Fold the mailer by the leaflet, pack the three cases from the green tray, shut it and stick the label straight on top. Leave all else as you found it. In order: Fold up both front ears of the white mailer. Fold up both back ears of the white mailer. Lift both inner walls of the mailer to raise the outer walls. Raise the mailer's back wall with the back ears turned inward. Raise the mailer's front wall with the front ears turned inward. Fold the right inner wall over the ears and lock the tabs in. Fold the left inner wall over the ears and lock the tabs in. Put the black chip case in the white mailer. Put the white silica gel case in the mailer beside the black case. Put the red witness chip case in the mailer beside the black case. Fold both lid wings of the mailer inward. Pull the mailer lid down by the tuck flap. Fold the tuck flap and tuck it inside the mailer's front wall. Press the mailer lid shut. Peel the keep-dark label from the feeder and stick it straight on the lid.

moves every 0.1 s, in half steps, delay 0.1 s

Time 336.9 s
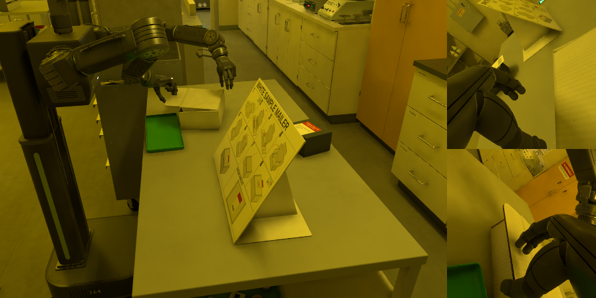C529 R445631592537593509554471579044t513511604i520568605m505568606r491534555l482533550e447557513 L502625601510598484466519592063t512499605i520423605m505423605r492467555l482467550e425583665

L509510442517544489500
Ri500499500 L506512442517542489500
L506510445516540491500
Ri499499500 L503506462510528493500
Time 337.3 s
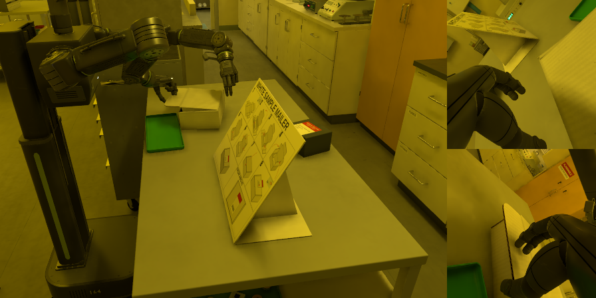C529 R445631592537593509554471579044t513511604i521568605m505568606r491534555l482533550e447557513 L504627591513599491493510599063t512499605i520423605m505423605r492467555l482467550e431584651

R497500500
hold
hold
hold
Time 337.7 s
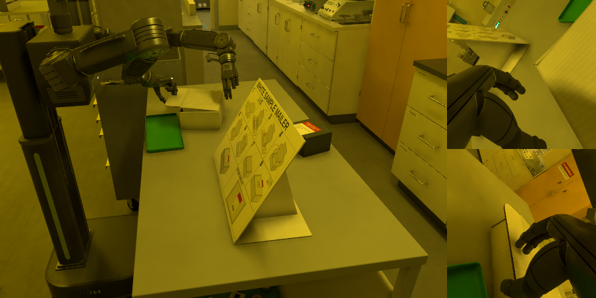C529 R445631592537593509554471579044t513511604i519568605m505568606r491534555l482533550e447557513 L504628588514599493503507600063t512499605i520423605m505423605r492467555l482467550e434585644

L497498500
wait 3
R499500501i501499500
hold
hold
R497500500
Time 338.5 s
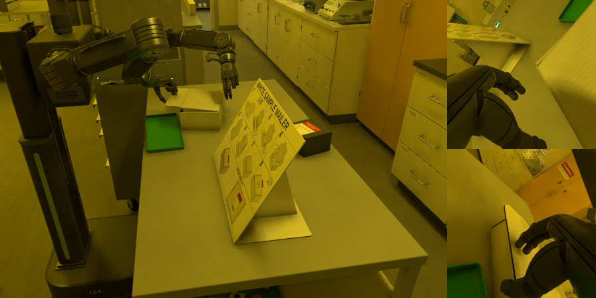C529 R445631592537593509554471579044t513511604i520567605m505568606r491534555l482533550e447557513 L504628588514599493502507600063t512499605i520423605m505423605r492467555l482467550e434584644

hold
L496520501
L490556504e496526504
R497506500499496499500 L486570505e493532510
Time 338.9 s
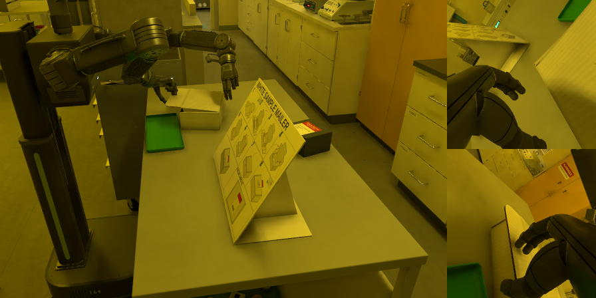C529 R445631592537593509554471579044t513511604i520567605m505568606r491534555l482533550e448557513 L504630588514599493502507600063t512499605i520423605m505423605r492467555l482467550e434585644

R496514498499492496500 L483552505
R493522498500488494500 L482526504
R492526497502486493500 L480512502
R494534497505482490500 L482506501
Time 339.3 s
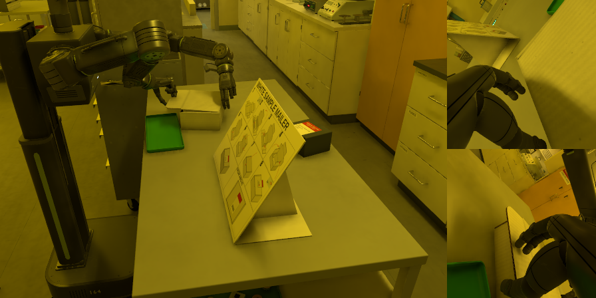C529 R445634592539592511549470582044t513511604i520567605m505568606r491534555l482533550e448558513 L502638589514599493502507600063t512499605i520423605m505423605r492467555l482467550e433589646

R500544494513474485500e510574452
R507546493516468485500e504592425
R513538490514464489500e491588409
R517530489512464492500i499500500e483568409
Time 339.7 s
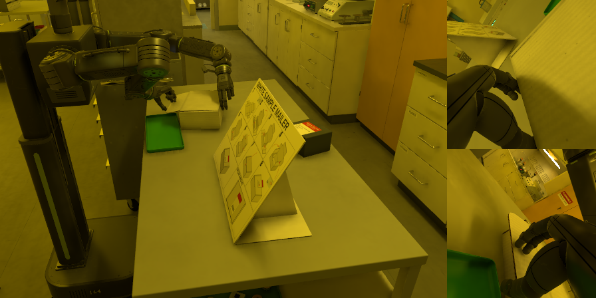C529 R445641592543587524533460586044t513511604i520567605m505568605r491534555l482533550e450569507 L500639589514599493502507600063t512499605i520423605m505423605r492467555l482467550e432590649

R520526489509464495500e476558410
R521518491507466496500e475542427 Le502498496
R523502492504472496500m501498500e479516446
R524484494503480494500t496500500 Lt502500500
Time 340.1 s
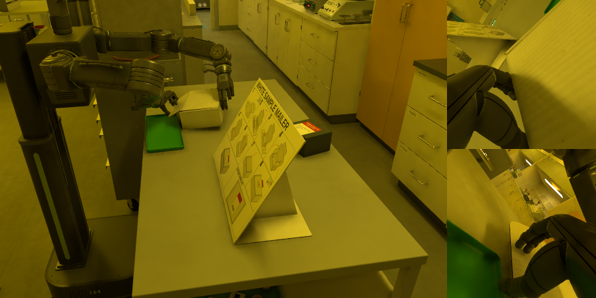C529 R448644591539584538513454588044t516511604i519567605m505569605r491534555l482533550e446580492 L500639589514599493502507600063t511499605i519423605m505423605r492467555l482467550e432590649

R524472496500488492500t494500500 Li502500500
R526464498500492492500t490501500
R530462497502492493500t486503500 Li503500500
R533464497503492494500t484505500 Lt503499500i503499500
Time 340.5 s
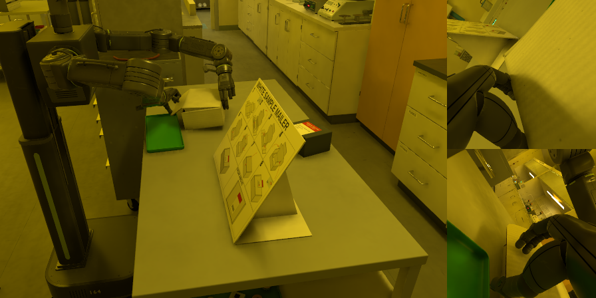C529 R452639590540582542504453588047t521507604i519567605m506568605r491534555l482533550e444577486 L501639589513599493502507600063t511499604i517423605m505423605r492467555l482467550e432589648

R534470498502494493500t489502500 Lt504500500i504499500
R528476501499504493500t496511499i500495500m499494500r500500499l501500499
R518482502499516496500t499519497i500491499m499489498r500500497l501500498 Li504500500
R514486503499528499500t500521496i500490499m499489498
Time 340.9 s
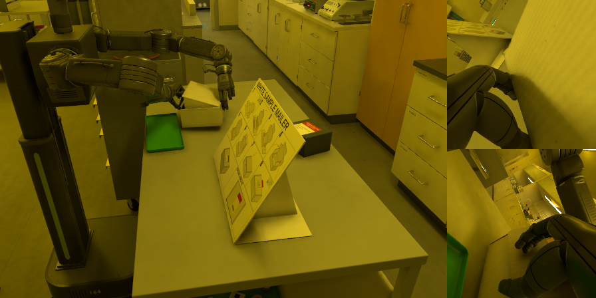C529 R456635589542580543501452588041t514513605i519565605m506568605r492534555l483533549e443575484 L501639589514599493502507600063t512498604i518422605m505423605r492467555l482467550e432589648

R511490503500532500500t499511498i500497499m499493499l500500498e513484534
R511492503499534501500t499489502i500506501m499502501r500500502l499500502 Li504500500
R511496503499534501500t499483503i500510501m499507502r500500502 Li505500500
R511498503499532501500m498508502
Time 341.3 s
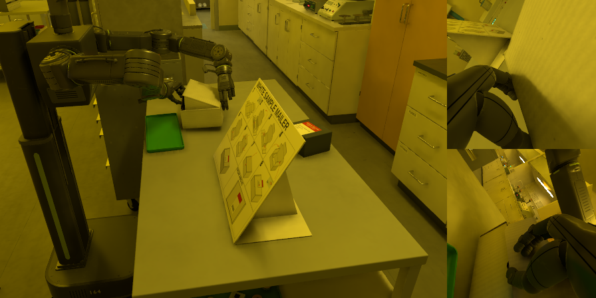C529 R457633590549580534517453587029t513521604i519562605m507563604r492533554l482533548e445572489 L501639589514599493501507600063t513498605i519422605m505423605r492467555l482467550e432589648

R511500503500532500500m498506502r500500501l500500502 Li505501500
R513504502499526499500m497504501
R511514500497514500500m496503501 Lt506502500
R510522496500498500500m494502501
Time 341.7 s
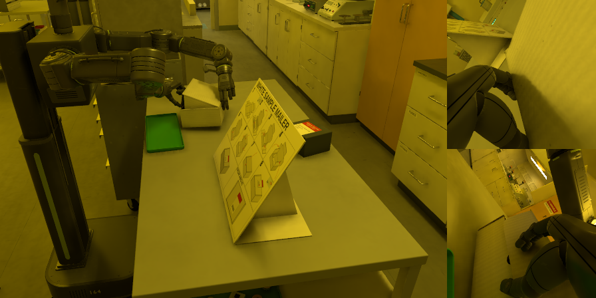C529 R457634591553580526529453584045t513511605i520568605m510569605r492533555l482533551e447573496 L501639589513599493501507600062t509498604i520423605m505423605r492467555l482467550e432589648

R509528495503486500500m494501502l500500499 Lt508502500
R509526495503484500500m494499502 Lt509502500
Rm494498502
R511512497m494497501 Lt510502500
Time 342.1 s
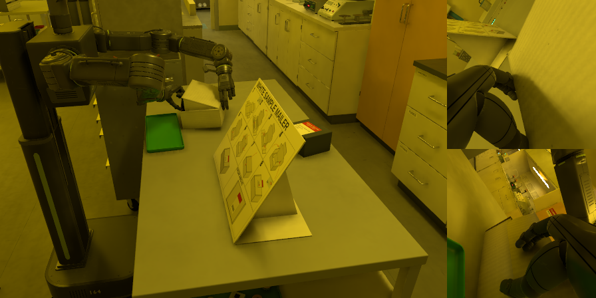C529 R456637590552579532521452585046t513511605i519568605m507571605r492533555l482533550e447576493 L501639589514599493502507600063t509499604i520424605m505423605r492467555l482467550e432589648

Rm494496501 Lt511502500
Rm494495501 Li503499500
Rm495494501 Lt511501500i503498500
R514506498m495493501 L493504501t512501500
R511508497 L494512500
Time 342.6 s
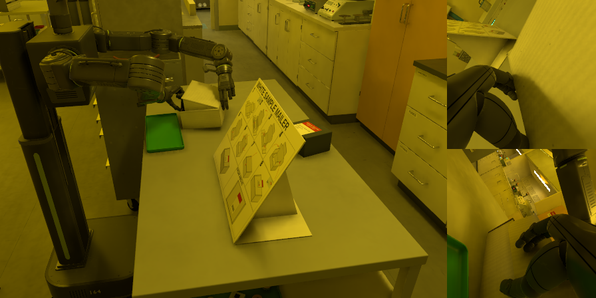C529 R456638590551579533519452586046t513511605i519568605m505572605r492533555l482533550e446577492 L501639589513599493502507600063t510498604i520423605m505423605r492467555l482467550e432589647

R506508497m496492501l500500501 L496514501t513502500
R500508497m496491500 L497510500
R494506500m497491500 L497502500
R493504501 L496494498t511501500
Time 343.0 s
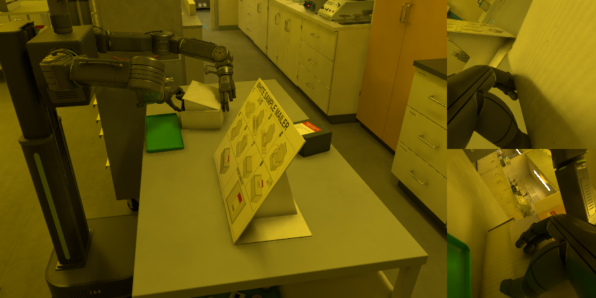C529 R456638590551579533520452585045t513511605i519568605m504569606r492533555l482533550e447578492 L502641589513599493503507600064t514499604i521423606m505423605r492467555l482467550e433590646

R493504501m498493500 Lt508501500
Rm499495500 L497494500i500499499
Rl500500499 Lt503500500
Rm501499500 Lt502500500i499499500
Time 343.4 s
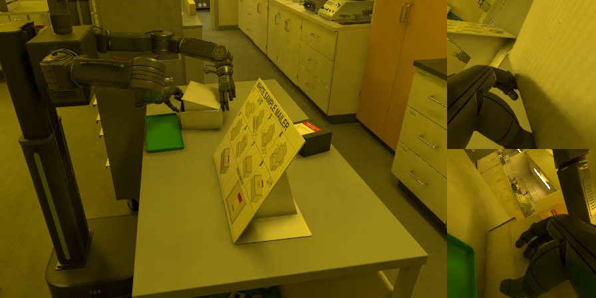C529 R454639590551580532521452585042t513511605i519568605m502563606r492533555l482533551e447579493 L502640588514599493503507600065t519500604i522422605m505423605r492467555l482467550e433590646

Rm501501500 Lt500500501i498500500
R500498500m501503500 Lt499499500
Rm501504500 Lt498499500
Rm500505500 L497500500t498499500
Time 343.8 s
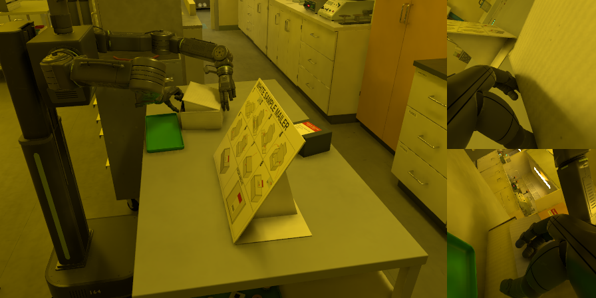C529 R454639590551580532522452585042t513511605i519568605m504562605r492533555l482533550e447579493 L502640588514599493503507600064t517499605i520422605m505423605r492467555l482467550e433590647

Rm500505500 L497504500t498499500
R497498500m500505500 L500508500t498499500
R496498501 L500510500i500500501
R497500500500494500500m501504501 L500510500
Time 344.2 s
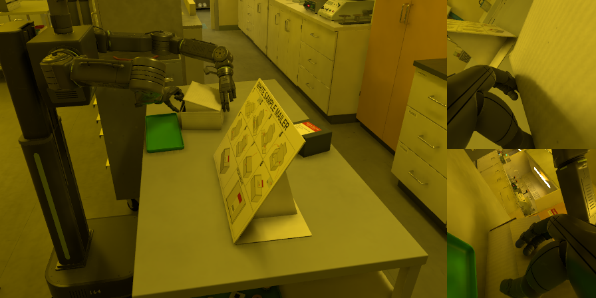C529 R454639590551580532522452585044t513511605i519568605m504566604r492533555l482533550e447579493 L502641588514599493502507600063t513498605i520422605m505423605r492467555l482467550e433591646

R503502497500480500500
R507502493500470500500m501503501 Li500501500
R509498492500466500500 Lt500501500
R507492493497470500500 Li500501500
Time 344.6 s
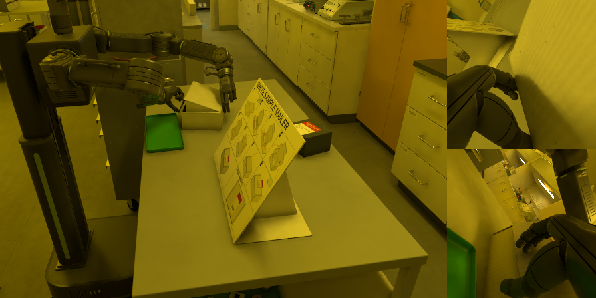C529 R455639590547580538511452587045t513511605i519568605m506569605r492533555l482533550e445578490 L502642588514599493502507600063t513498605i520423606m505423605r492467555l482467550e433592645

R506484495497476500500
R506478497500484500500m499500501 Lt501500500
R507476499500490500500m499499500
R511476500500496500500t498500500m500498500
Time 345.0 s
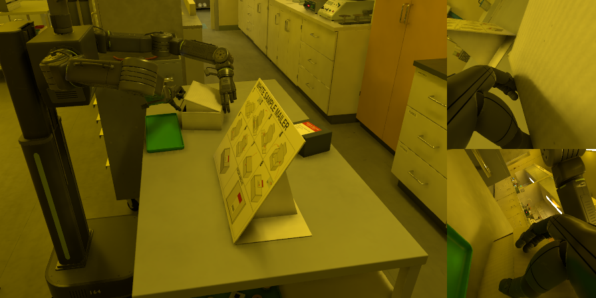C529 R456637589541580543499453588046t514511605i519568605m505570606r492533555l482533550e443576484 L502642588514599493502507600063t512499605i520423606m505423605r492467555l482467550e433592645

R514478500500502500500
R514482500m500498500 Li500500499
R508490500500504500500t497501500
Rt497501499
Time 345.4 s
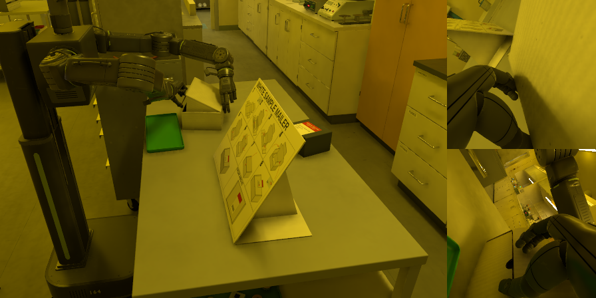C529 R458633589541580543500453588045t514510605i519568605m506569606r492533555l482533550e442573484 L502642588514599493502507600063t512499605i519424605m505423605r492467555l482467550e433592645

Rt497501499 Li501499500
Rt497501499
Rm499498500
R501498501504504499500m499498499e501506501 Lt502500499
R503498503510514496500 Li501499500
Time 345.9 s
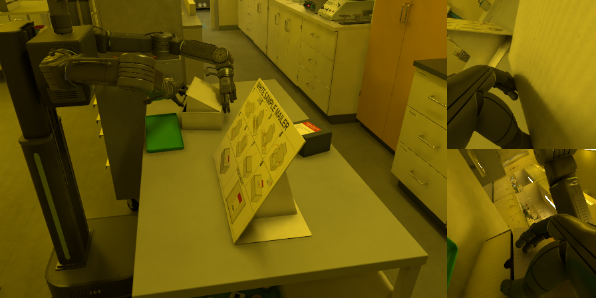C529 R458633589542580543501453588045t513511604i519568605m506569605r492533555l482533550e442573484 L502642588514599493502507600063t512499605i520423605m505423605r492467555l482467550e433592645

R501500504516524496500t498501500m499498499
R503500506517530495500
R504500507514532495500t501500501m499498500 Lt501502500
R504498507509534497500t502499501
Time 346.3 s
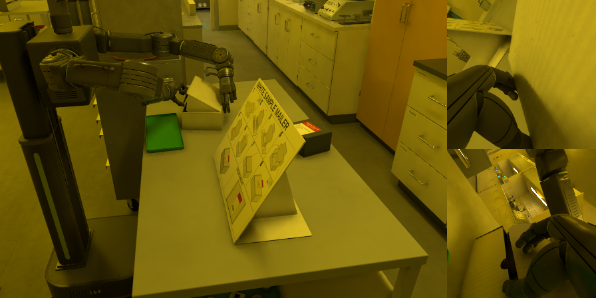C529 R459633590549575543511445583044t510512604i519568605m506568604r492533555l482533550e443578484 L502642588514599493502507600062t513498604i520423605m505423605r492467555l482467550e433592645

R505498506504536499500m499498501e519516540 Lt501502501
R505502506500538500500e523508550
R504504504499532499500
R501502504499520499500
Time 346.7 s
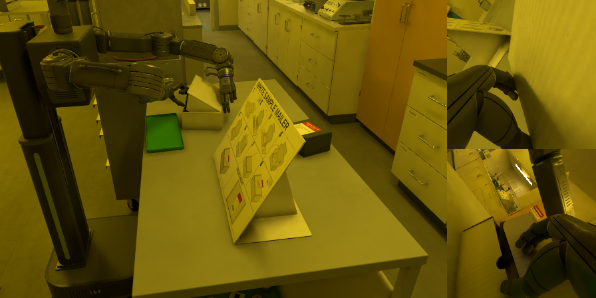C529 R460633591558574534528443577044t512511605i519568605m506567605r492533555l482533550e446581490 L502642588514599493502507600064t512500605i520423605m505423605r492467555l482467550e433592645

Lt502500500i502500501
R500500500
hold
Rm499500501 Lt501497500i500502500m500502500
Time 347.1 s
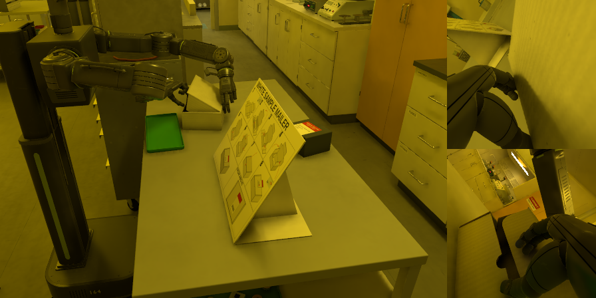C529 R461633591561574530532443576044t512511605i519568605m506567605r492533555l482533550e447582494 L502642588514599493502507600065t513499605i520421606m505423605r492467555l482467550e433592645

Lt501489501i499506500m500506500r500499499l500500499
R499508499499494501500m498500500 Lt501482500i499509500m500509499r500500497l501500498
R497516497499488501500 Li500508500m500506499
R497522497499482501500m499500500 Lt501495500i500503500m500501500r500500498l501500498
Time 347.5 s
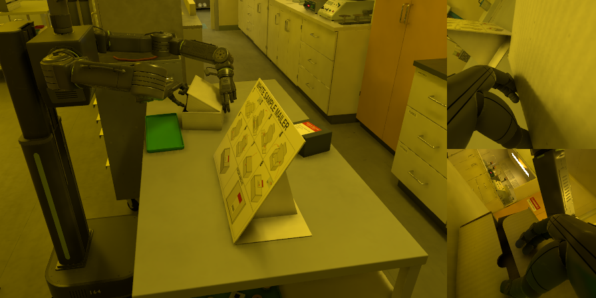C529 R460633591560574531531443576044t512511605i519568605m505567605r492533555l482533550e447582494 L502642588514599493502507600046t512487605i519427606m505430605r492466553l482467549e433592645

R497524497499480501500 Lt500504500i501499500m500497501r500500498l501500498
R496526496499480501500 Lt500508500i501497500m500495501r500500498
R496524496499480501500m500501500 Lt500508500i501497500l500500498
R497518497 Lt500507500i501497500m500497500r500499499l500499499
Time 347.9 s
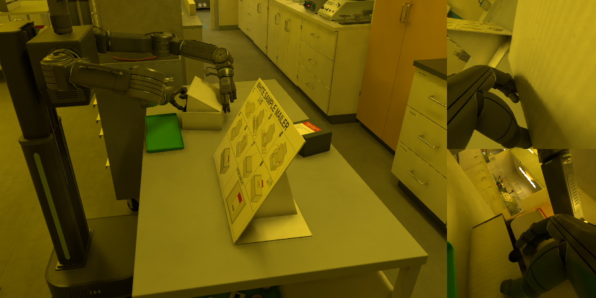C529 R460638590556574537522444580044t512511605i519568605m504567605r492533555l482533550e446584490 L502642588514599493502507600049t512489605i519427606m505427605r492467551l483467546e433592645

Lt501505500m500498500r500499500
Lt501504500i501498500r500499501l500499501
R497500500500498500500 Lt501503500m500499500r500500502l500500502
Rm501501501 Lm500499500
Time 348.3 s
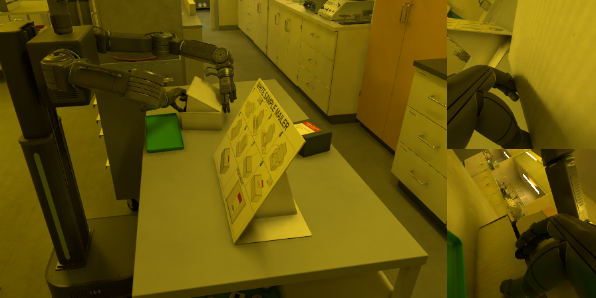C529 R460639590554574539519444581044t512511605i519568605m505568605r492533555l482533550e445585488 L502642588514599493502507600057t512494605i519425606m505425605r492466551l482466546e433592645

Lt501502500r500500502
Ll500500501
Li500499500
R499496501490502501500m499500500e511472520 Lt500502500r500500501
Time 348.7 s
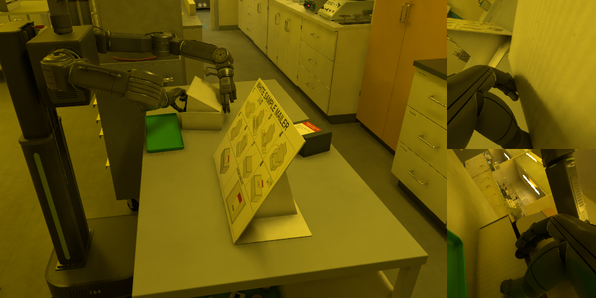C529 R460639590554574540518444581045t512511605i519568605m506568606r492533555l482533550e445585488 L502642588514599493502507600059t512496605i519425606m505424605r492466553l482467548e433592645

R497492503477506502500 Ll500500501
R497490503469508502500
R496490504466508502500 Lt501498500i501500500m500501500
R497488503466508502500m499501500 Lt501493500i501502500m500503500r500500498l500500498
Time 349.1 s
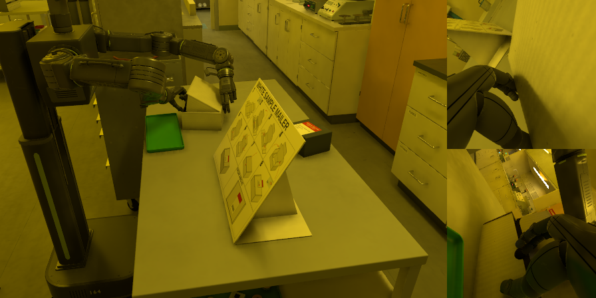C529 R459639590554579528521455587044t512511605i519568605m505567605r492533555l482533550e447578492 L502642588514599493502507600060t512497605i519424606m505424605r492466554l482467549e433591645

R497488503465508500500 Lt501493500i500503500
R497488503462506503500e501416565 Lt501496500i500502500m500501500r500500498
R497488503459502503500e492408571 Lt501501500i501500500r500500498l501499498
R498486504457500504500m500501500e485406572 Lt501503500i501499500m500498500
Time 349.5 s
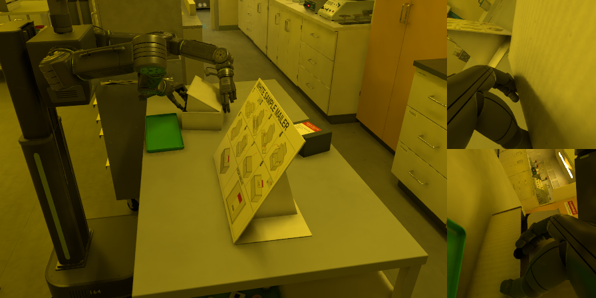C529 R459637590554584508525475594044t512511605i519568605m505567605r492533555l482533550e448566502 L502642588514599493502507600052t512491605i519426606m505426605r492466552l482467547e433591645

R498484504457500504500e478408576 L497498500t501504500
R500486503459500506500 Li500499500r500500501l500501501
R500486503459498506500e473430567 Lt501503500m500499500
R500490500470490503500e484464529 Li500498500r500500502l500501502
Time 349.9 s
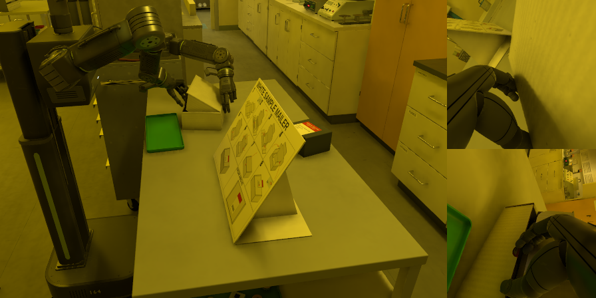C529 R459635589552584487525500597045t512511605i519568605m506568605r492533555l482533550e445550515 L502642588514599493502507600057t512494605i519425606m505425605r492466551l482466546e433592645

R503494497483478502500e493488493 Lt501503500m500499500
R504498493494468503500 Lr500500502
R509498492500466500500 Ll500500501
R504502493511472497500m499500500 Lt501500500
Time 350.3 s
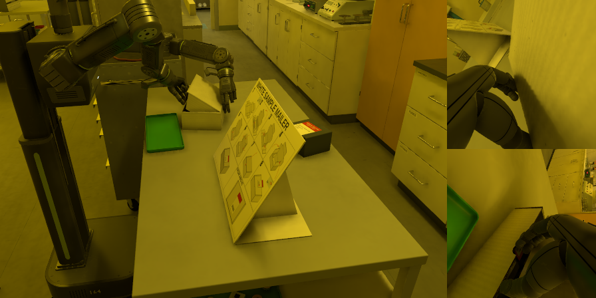C529 R460634589553584485511511599045t512511605i519568605m506568605r492533555l482533550e443545517 L502642588514599493502507600060t512496605i519424606m505424605r492466553l482467548e433592645

R503506494524484496500 Lt501496500i500502500m500502500r499500500
R500506494524492496500 Lt501494500i500503500m500503500r499500498l500500498
Lt501496500m500502500
Lt501499500i501500500r500500498
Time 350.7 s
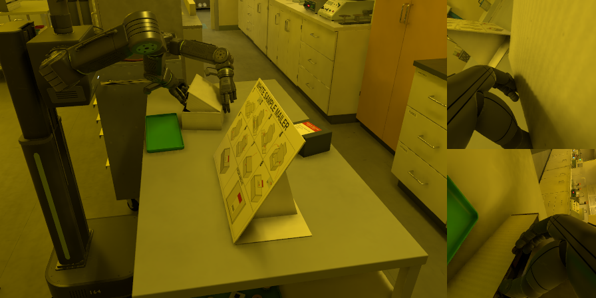C529 R461635588555584500501500600045t512511605i519568605m505569605r492533555l482533550e445552507 L503642588514599493502507600055t512493605i519425606m505426605r491466553l482467547e433592645

Lt500502500m500499500r500499499l500499499
R499500501m500499500 Lt500503500m500498500
Lt500504500i500499500r500500501l501500501
R500500500503504506500m500498500
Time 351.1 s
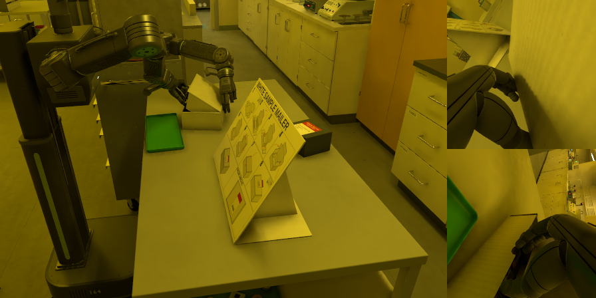C529 R461635589555583501500499600045t512511605i519568605m505569605r492533555l482533550e445554505 L502642588514599493502507600056t512494605i520425606m505425605r491465551l482466546e433592645

R501500501504504510500 L497496500i500499500m500499500r500500502l501501502
R501500501504504510500m499498500 L503482500
R500500500 L508464500r500500501
Rt502501499 L500438503t501501500l500500501
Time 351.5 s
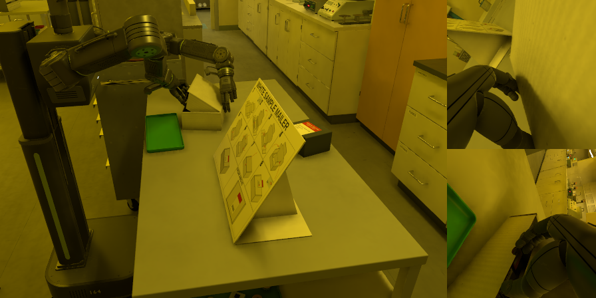C529 R461635589551586501502497600045t511510605i519568605m505568605r492533555l482533550e445554504 L503641588514599493502507600060t512496605i520424606m505424605r492466553l482467548e433591645

L483420505501500499500t501503500i500499500m500499500r500500502l500500502e495452527
L454416513504498499500
L429424518506498500500
Rt503501500 L414434523506498500500
